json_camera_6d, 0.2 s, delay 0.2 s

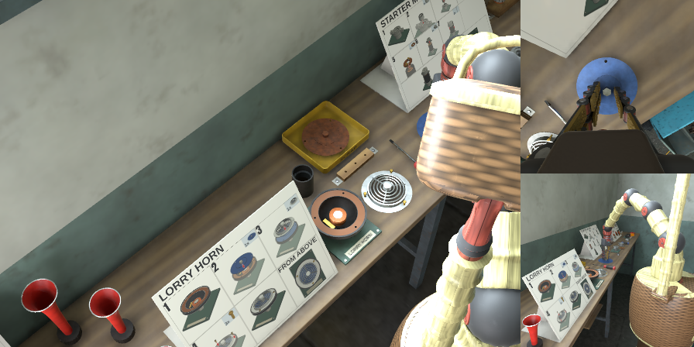R 522 -150 1914, 7 57 82, 100 -9 -3, 28. Base. Camera 1552, -7 -57 -82
{"arm": {"position": [0.522, -0.150, 1.914], "rotation": [-0.054, -0.815, 0.577, 0.996, -0.085, -0.027], "gripper": 0.028}, "base": [0.000, 0.000, 0.000]}

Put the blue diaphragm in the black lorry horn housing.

{"arm": {"position": [0.522, -0.147, 1.917], "rotation": [-0.054, -0.816, 0.576, 0.996, -0.086, -0.027], "gripper": 0.028}, "base": [0.000, 0.000, 0.000]}
